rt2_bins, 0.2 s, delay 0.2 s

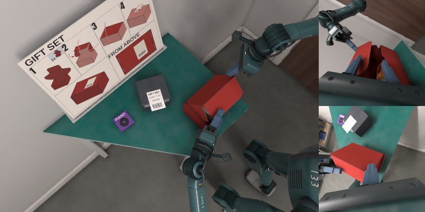R 474 -131 195, 27 33 -91, 44 -88 -20, 0. L 412 4 132, 17 -98 -6, -19 2 -98, 58. Base. Camera 398 347 1045, 21 -25 -94, -78 -63 -1

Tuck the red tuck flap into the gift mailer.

0 126 137 120 129 127 130 252 131 128 121 132 153 128 116 128 128 128
